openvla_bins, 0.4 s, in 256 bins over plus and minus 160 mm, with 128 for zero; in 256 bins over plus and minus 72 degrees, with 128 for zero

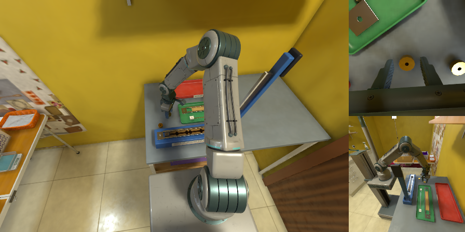R -32 -17 923, 0 58 81, -35 76 -55, 46. Base. Head -8 54. Camera 760, 0 -59 -81

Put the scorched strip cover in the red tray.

129 123 122 128 128 128 107 128 128 128 128 128
